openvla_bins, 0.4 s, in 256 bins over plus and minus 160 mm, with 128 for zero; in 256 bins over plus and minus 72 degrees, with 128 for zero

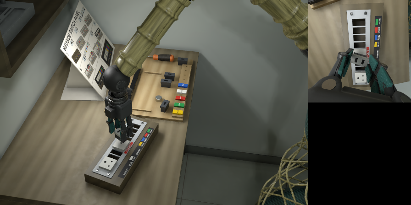R -119 98 1364, 0 75 66, 74 44 -51, 46. Base. Camera 1868, 0 -76 -65

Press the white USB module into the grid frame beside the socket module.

110 155 96 128 106 110 83 128 128 128
